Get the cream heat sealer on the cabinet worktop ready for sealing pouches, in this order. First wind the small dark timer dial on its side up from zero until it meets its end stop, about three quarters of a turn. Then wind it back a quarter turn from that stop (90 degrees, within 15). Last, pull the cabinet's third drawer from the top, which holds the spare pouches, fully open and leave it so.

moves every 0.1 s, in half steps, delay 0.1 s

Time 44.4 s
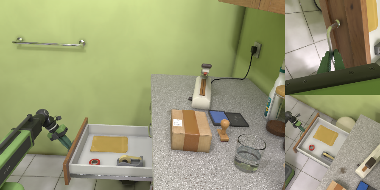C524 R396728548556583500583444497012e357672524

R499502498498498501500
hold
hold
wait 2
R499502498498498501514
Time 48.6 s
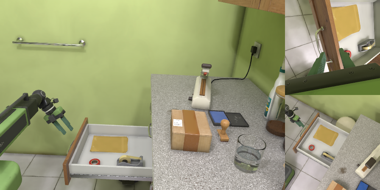C524 R394698548555584499584445499042e357642524

hold
hold
hold
hold
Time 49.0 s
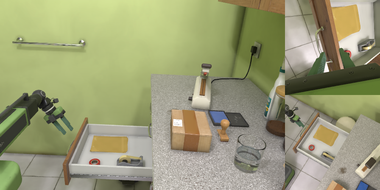C524 R394698548555584499584445499042e357642524

done
